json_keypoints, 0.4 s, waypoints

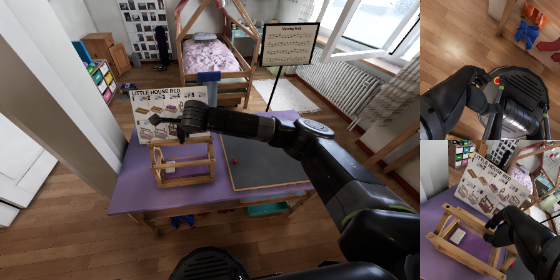R 503 43 1005, 3 19 -98, 100 8 4, 15, tips 15 34 125, 21 61 128, 4 68 125, -12 59 121, -28 71 109. L 68 259 510, -6 -76 -65, -42 -57 71, 60, tips 15 -9 124, 21 -84 126, 4 -84 125, -12 -85 122, -28 -87 109. Base. Head -8 46. Camera 74 -10 1437, 68 -10 -73, -14 -99 0
{"right": {"points": [499.4, 20.1, 1122.5, 485.3, 41.2, 1003.9, 520.3, 44.0, 1005.4], "thumb": [14.8, 34.5, 125.0], "index": [21.2, 61.1, 127.9], "middle": [4.5, 68.3, 124.9], "ring": [-11.7, 58.6, 120.8], "little": [-27.8, 71.3, 109.3]}, "left": {"points": [76.1, 350.0, 587.4, 51.5, 236.2, 538.1, 85.5, 281.5, 481.4], "thumb": [14.8, -9.2, 124.2], "index": [21.0, -84.5, 125.7], "middle": [4.1, -84.2, 125.4], "ring": [-12.4, -84.9, 121.6], "little": [-27.9, -86.9, 109.0]}, "base": [0.0, 0.0, 0.000], "head": [-0.139, 0.802]}

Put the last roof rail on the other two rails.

{"right": {"points": [499.2, 20.0, 1111.5, 492.5, 41.6, 993.2, 512.6, 43.2, 994.1], "thumb": [16.0, 48.8, 120.9], "index": [20.5, 50.7, 125.1], "middle": [4.5, 68.2, 125.0], "ring": [-11.4, 54.6, 119.2], "little": [-27.7, 70.7, 109.3]}, "left": {"points": [76.1, 350.2, 587.3, 51.5, 236.2, 538.1, 85.6, 281.7, 481.3], "thumb": [14.8, -8.9, 124.2], "index": [21.0, -84.3, 125.6], "middle": [4.1, -84.0, 125.4], "ring": [-12.5, -84.7, 121.6]}, "base": [-0.1, -0.1, 0.000]}
